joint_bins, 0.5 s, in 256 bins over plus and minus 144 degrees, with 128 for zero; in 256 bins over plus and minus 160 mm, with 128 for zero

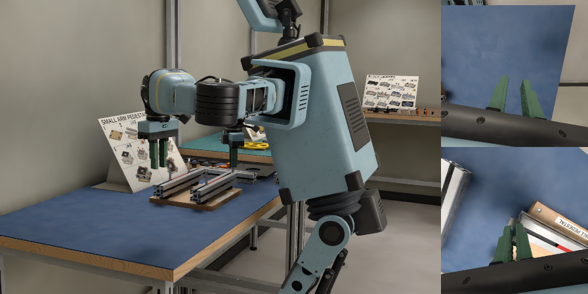R joints 108 43 -110 132 -104 76 -131, 328 -163 103, 0 0 -100, -67 74 0, 7. L joints 114 94 -92 134 92 -93 26, 302 414 212, 0 0 -100, 23 97 0, 22. Torso joints 466. Base. Camera -474 1698 525, 41 -89 -17, -91 -42 1

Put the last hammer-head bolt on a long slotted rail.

128 120 129 125 129 128 135 0 128 128 128 128 128 128 128 50 128 128 128 128
